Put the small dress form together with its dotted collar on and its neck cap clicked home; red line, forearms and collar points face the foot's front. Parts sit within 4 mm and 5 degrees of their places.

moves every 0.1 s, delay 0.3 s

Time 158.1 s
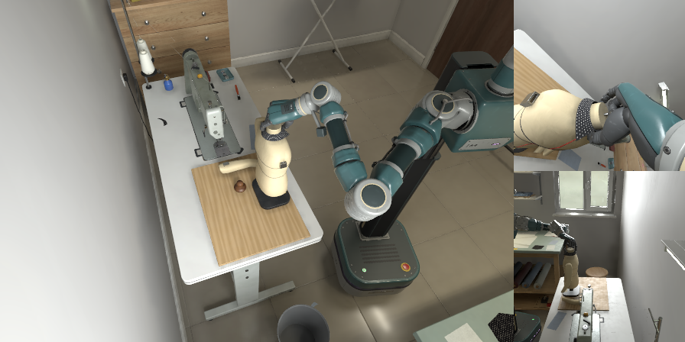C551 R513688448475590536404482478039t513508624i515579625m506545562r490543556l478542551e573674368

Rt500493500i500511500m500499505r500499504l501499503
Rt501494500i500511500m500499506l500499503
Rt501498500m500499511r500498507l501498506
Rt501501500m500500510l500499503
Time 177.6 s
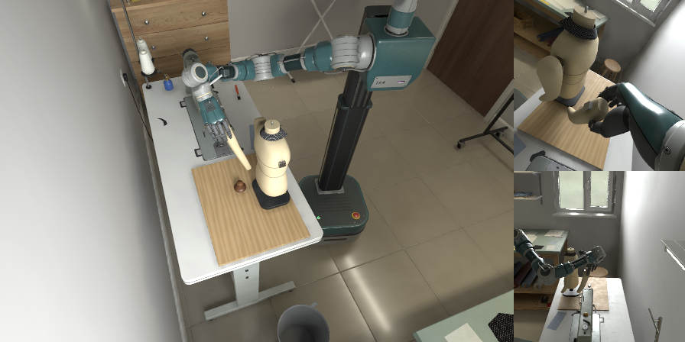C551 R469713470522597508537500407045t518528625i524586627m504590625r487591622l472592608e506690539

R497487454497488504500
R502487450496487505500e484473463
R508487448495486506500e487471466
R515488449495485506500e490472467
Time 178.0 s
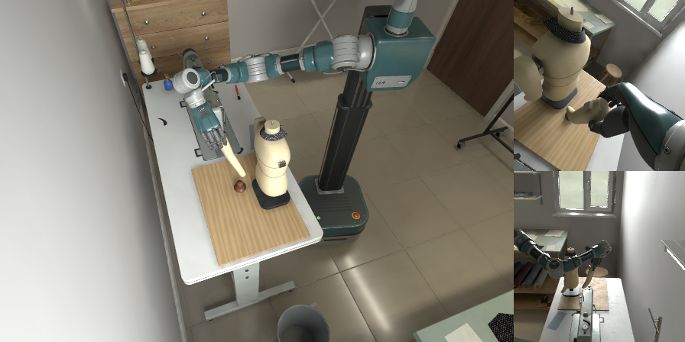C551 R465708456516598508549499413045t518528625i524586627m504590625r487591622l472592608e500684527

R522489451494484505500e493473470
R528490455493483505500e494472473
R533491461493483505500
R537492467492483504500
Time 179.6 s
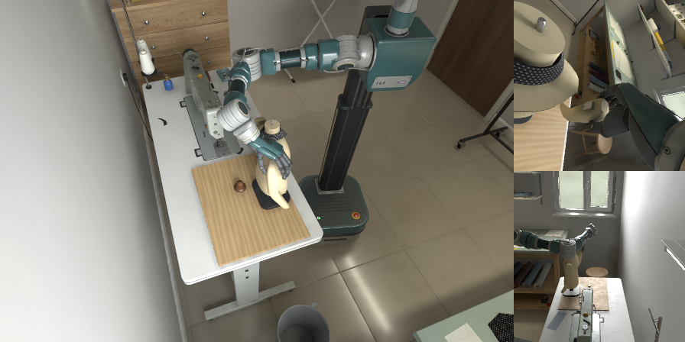C551 R513698411503596472600494493045t518528625i524586627m504590625r487591622l472592608e492662502

R512500508497493499500
R508499506497495499500
R505499504
R503499502499499500500
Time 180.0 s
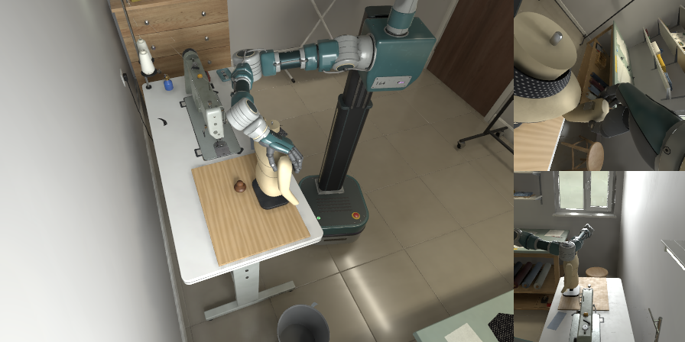C551 R521698414509594467599493509045t518528625i524586627m504590625r487591622l472592608e493664504

R502499502500499500500
hold
R501499501
hold
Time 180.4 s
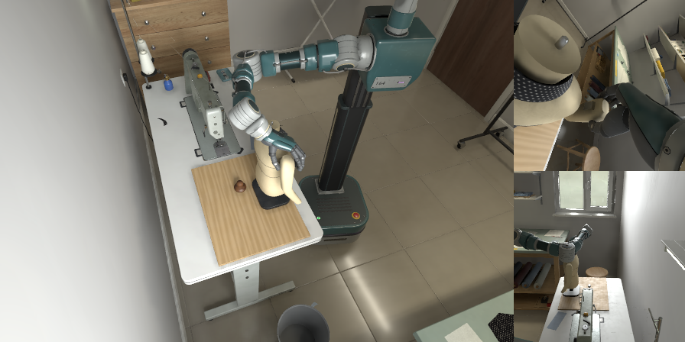C551 R522698415511593465599493513045t518528625i524586627m504590625r487591622l472592608e493666505

hold
R501499502
R500500503501500500500
R500500504502499500500
R500500505503499500500
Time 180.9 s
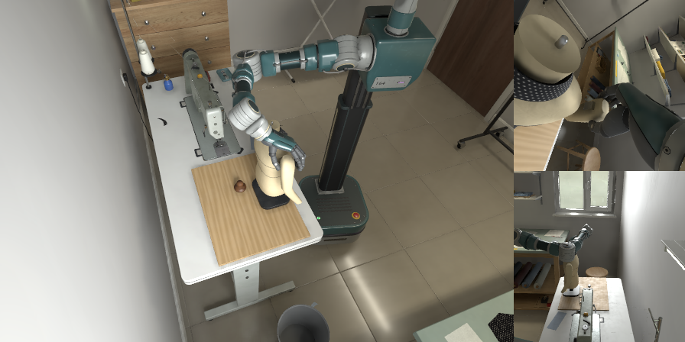C551 R522698415511593465599493513045t518528625i524586627m504590625r487591622l472592608e493666505

R499500505503499500500
R499500505503499500500
R500500504502499500500
R501500503502500500500
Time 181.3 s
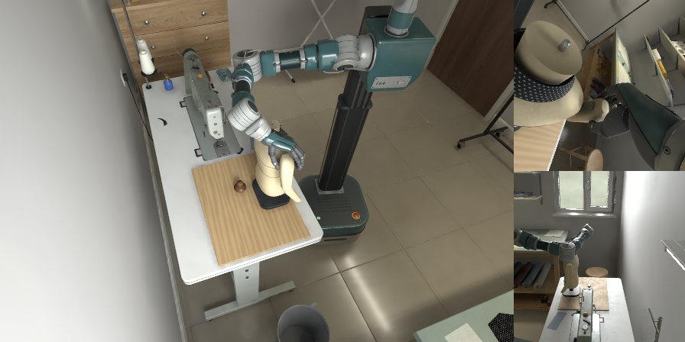C551 R522698416512594469599492514045t518528625i524586627m504590625r487591622l472592608e493665504

R501500503
hold
hold
hold
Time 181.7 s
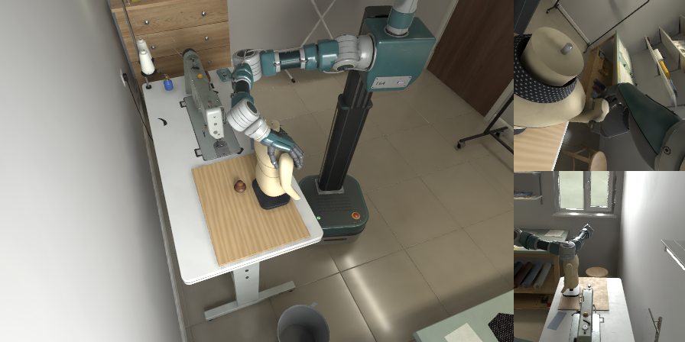C551 R521699417512595472599492514045t518528625i524586627m504590625r487591622l472592608e492664504

R501499501
hold
R501499502
hold
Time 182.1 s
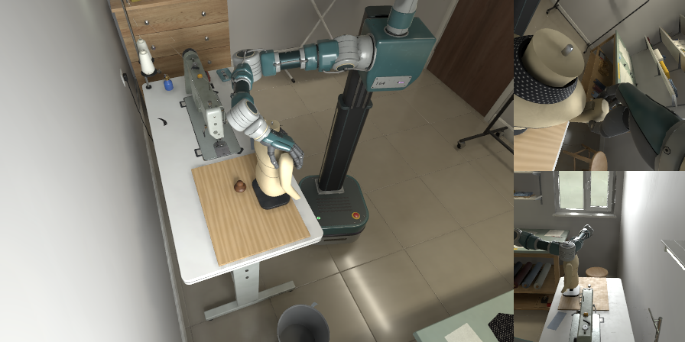C551 R521699418512595472599491514045t518528625i524586627m504590625r487591622l472592608e493665504

hold
hold
hold
hold
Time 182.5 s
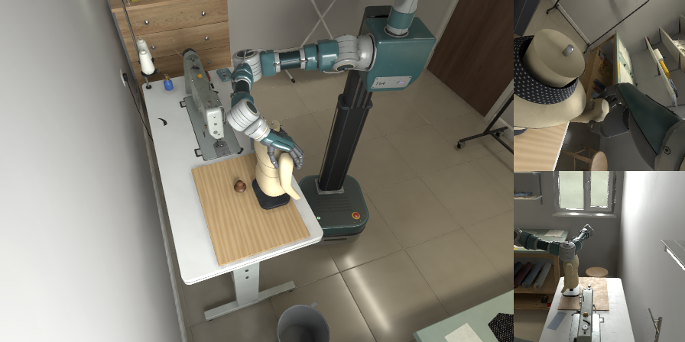C551 R521699418512595472599491514045t518528625i524586627m504590625r487591622l472592608e493665504

hold
hold
hold
R501500502
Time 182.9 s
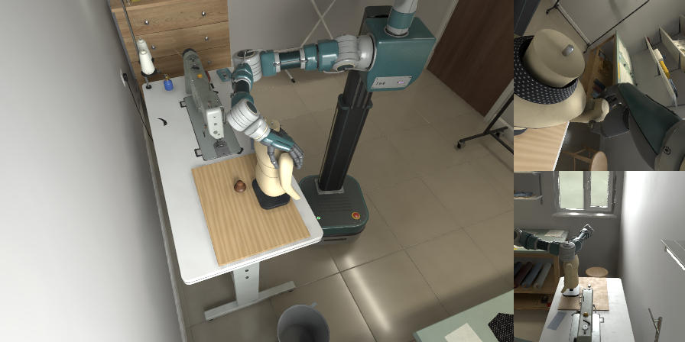C551 R521699418512595472599491514045t518528625i524586627m504590625r487591622l472592608e493665504

R501501502
R501502501
R501502501
R501502502
R501502502
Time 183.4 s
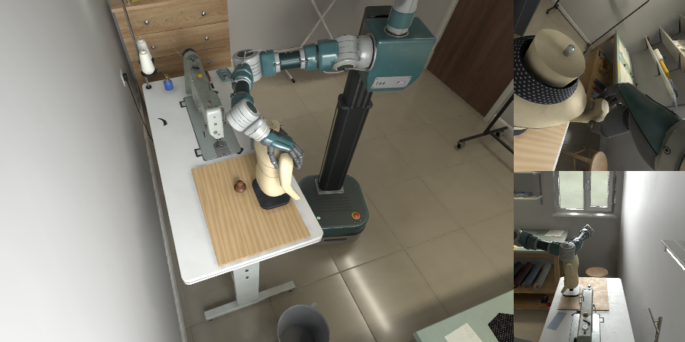C551 R521699418512595472599491514045t518528625i524586627m504590625r487591622l472592608e493665504

R501502502
R501503501
R502503501
hold
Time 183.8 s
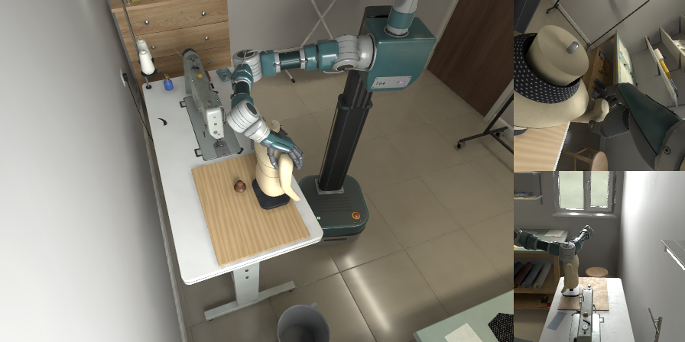C551 R521701418512595472599491514045t518528625i524586627m504590625r487591622l472592608e493665504

hold
hold
R501501502499500500500
R501504502
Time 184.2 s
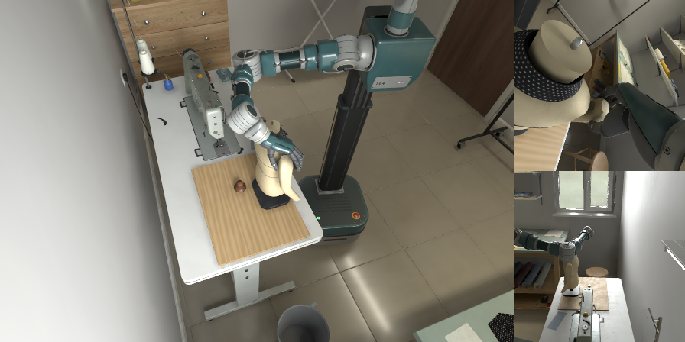C551 R521702418512595472599491514045t518528625i524586627m504590625r487591622l472592608e493665504

R501505501499500500500
R501505501499500500500
R501504501
R502504501499500500500
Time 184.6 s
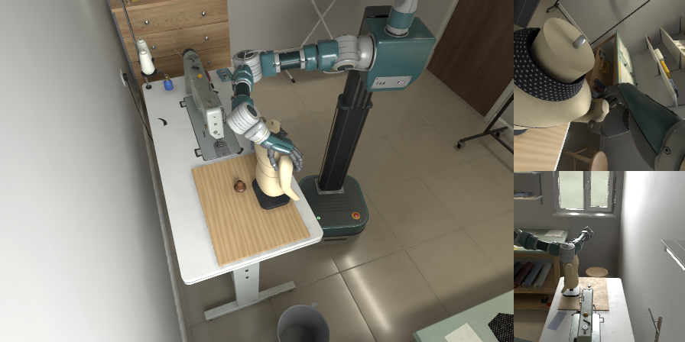C551 R521703418512595471599492514045t518528625i524586627m504590625r487591622l472592608e493666505

R502504500500500500500
R502503499501500501500
R502503498502500501500
R503503498502500501500
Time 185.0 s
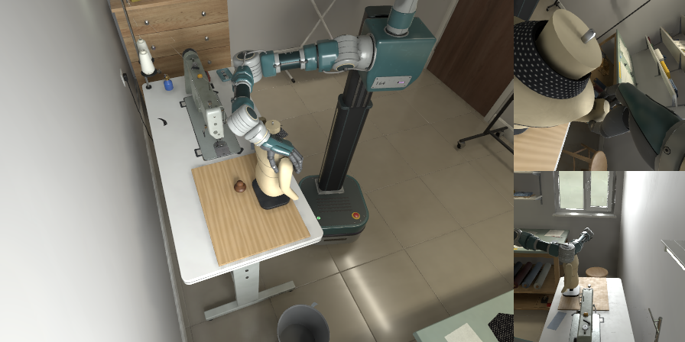C551 R521705418512595470599492514045t518528625i524586627m504590625r487591622l472592608e493667505

R502503498502500501500
R502503498
R502503499501500501500
R502502500501500501500
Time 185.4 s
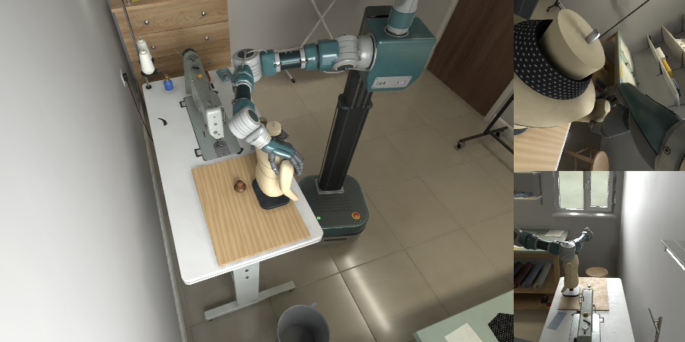C551 R522706416511595472599492514045t518528625i524586627m504590625r487591622l472592608e493664503

hold
hold
hold
R501499502499499500500
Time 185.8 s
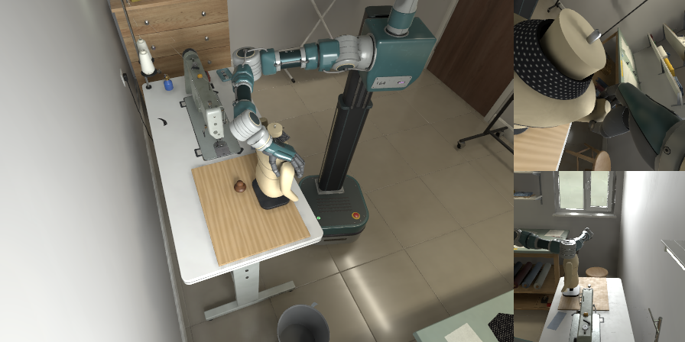C551 R523707415510596473599493514044t517528625i524586627m504590625r487591622l472592608e492662502

R501497502498499500500
R502495502498500499500
R502495502498500499500
R502495501497500499500
R501497501496500499500
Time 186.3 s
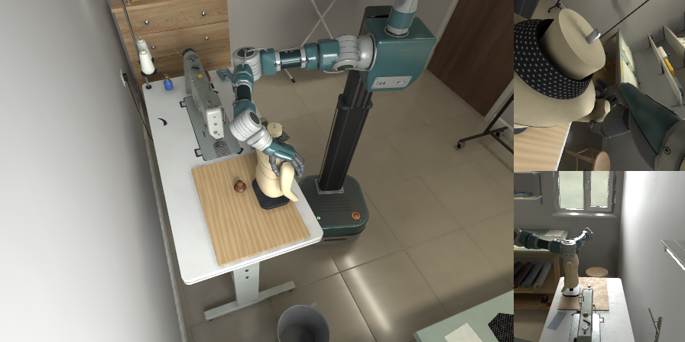C551 R522706415511596472599493514045t518528625i524586627m504590625r487591622l472592608e492662502

R501499501
R501501502
R502502501
R502503501501500501500
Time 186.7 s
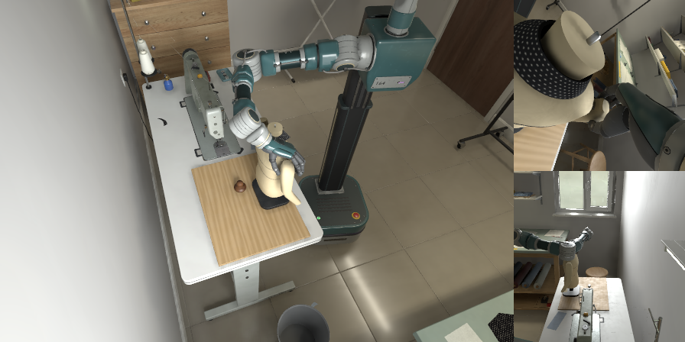C551 R523705415512594469599492514045t519528625i524586627m504590625r487591622l472592608e493665504

R501502501
R501502501501500500500
R501501501501500500500
R501501501
